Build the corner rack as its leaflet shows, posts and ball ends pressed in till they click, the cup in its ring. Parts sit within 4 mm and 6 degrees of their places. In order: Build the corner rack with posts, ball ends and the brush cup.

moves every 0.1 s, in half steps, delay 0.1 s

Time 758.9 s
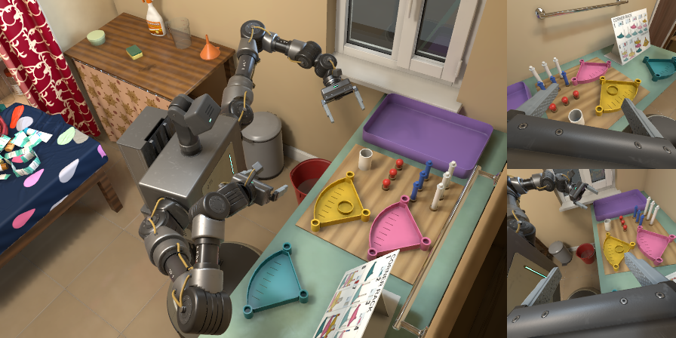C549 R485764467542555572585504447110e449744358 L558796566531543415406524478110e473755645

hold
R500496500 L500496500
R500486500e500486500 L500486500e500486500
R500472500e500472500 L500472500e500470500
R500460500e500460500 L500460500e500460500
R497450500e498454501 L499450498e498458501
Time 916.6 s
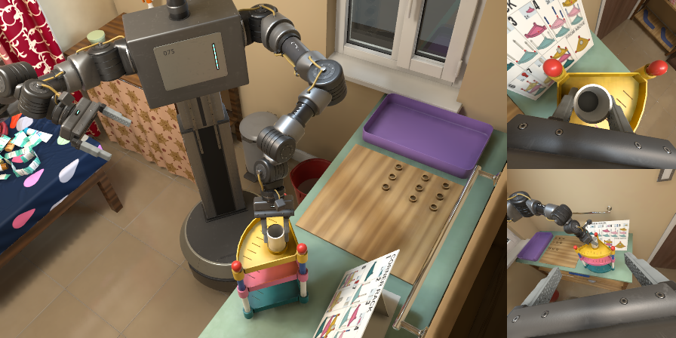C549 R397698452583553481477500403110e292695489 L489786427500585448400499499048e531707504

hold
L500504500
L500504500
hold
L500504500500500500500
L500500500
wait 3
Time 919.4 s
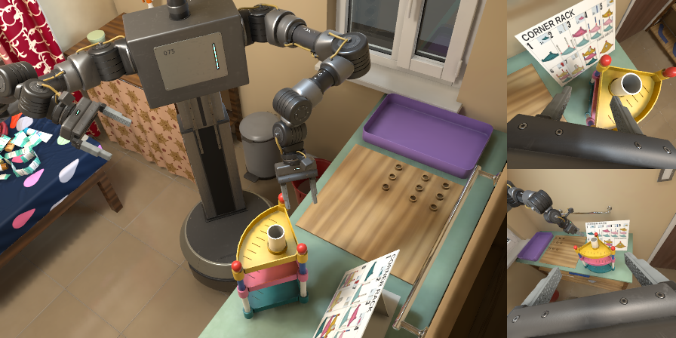C549 R397698452583553481477500403110e292695489 L510769447511585448402500480068e548695517

L578524570503480500500
L580524569503482500500
L576520567500484500500
L564516557500488500500
L551510545500492500500
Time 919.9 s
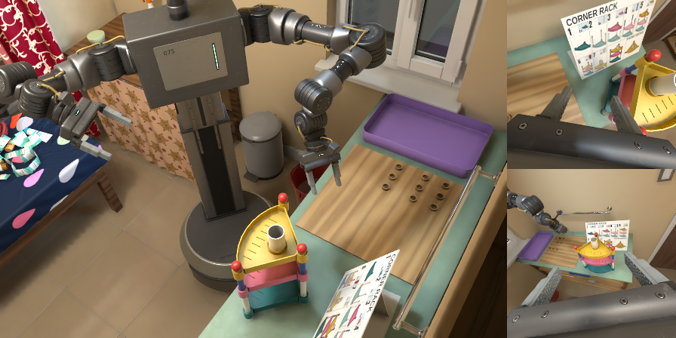C549 R397698452583553481477500403110e292695489 L530774465518585451407500464068e563698532

L532504529502496499500
L516500516502498499500e510492518
L506500505
hold
hold
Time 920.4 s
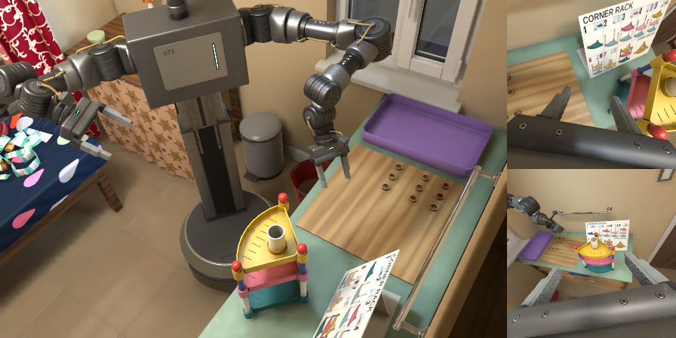C549 R397698452583553481477500403110e292695489 L536775470520585452408500462068e568698540

hold
hold
hold
hold
hold
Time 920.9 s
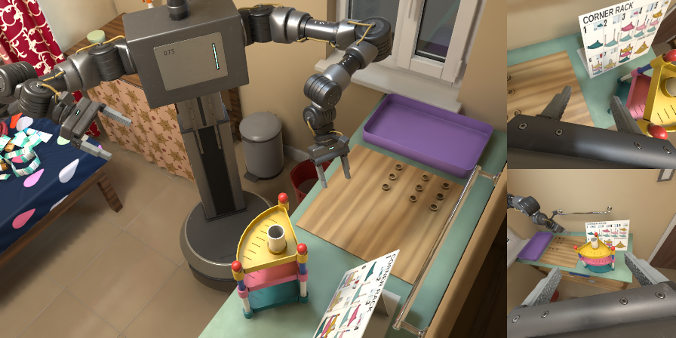C549 R397698452583553481477500403110e292695489 L536775470520585452408500462068e568698540

hold
hold
hold
hold
hold
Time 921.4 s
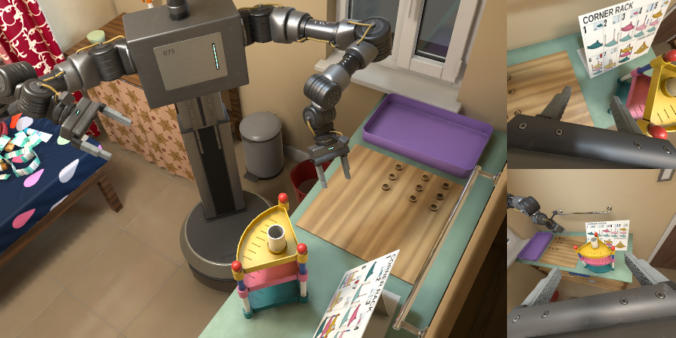C549 R397698452583553481477500403110e292695489 L536775470520585452408500462068e568698539

done
